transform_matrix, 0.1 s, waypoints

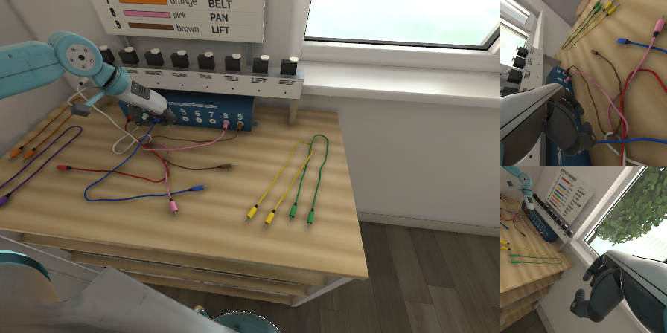R 432 -303 255, 16 23 -96, 76 59 27, 10, tips 17 29 106, 18 65 107, 6 44 74. L 490 430 63, 11 28 -95, -54 82 18, 10, tips 18 -30 107, 18 -65 108, 7 -44 69. Base. Camera 182 28 450, 56 23 -79, 38 -92 0
right matrix: -0.633 0.758 0.159 0.432 0.770 0.594 0.232 -0.303 0.081 0.269 -0.960 0.255; gripper: 0.010; thumb: 0.017 0.029 0.106; index: 0.018 0.065 0.107; middle: 0.006 0.044 0.074
left matrix: -0.837 -0.536 0.111 0.490 -0.490 0.824 0.283 0.430 -0.243 0.183 -0.953 0.063; gripper: 0.010; thumb: 0.018 -0.030 0.107; index: 0.018 -0.065 0.108; middle: 0.007 -0.044 0.069
base: 0.000 0.000 0.000

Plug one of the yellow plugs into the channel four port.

right matrix: -0.638 0.752 0.162 0.433 0.766 0.602 0.225 -0.302 0.071 0.268 -0.961 0.255; gripper: 0.011; middle: 0.006 0.044 0.073
left matrix: -0.741 -0.669 0.065 0.478 -0.628 0.724 0.285 0.409 -0.237 0.170 -0.956 0.066; thumb: 0.018 -0.029 0.107; index: 0.017 -0.065 0.108; middle: 0.006 -0.044 0.073
